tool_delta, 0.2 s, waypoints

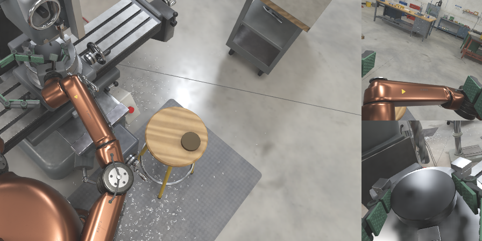R -340 1109 746, -30 35 88, 95 0 33, 99. L -261 847 466, 99 14 10, 11 -6 -99, 138. Camera 2225, 14 91 40, 99 -16 0

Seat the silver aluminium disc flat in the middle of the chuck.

R493500502500500500491 L500500500500500500501
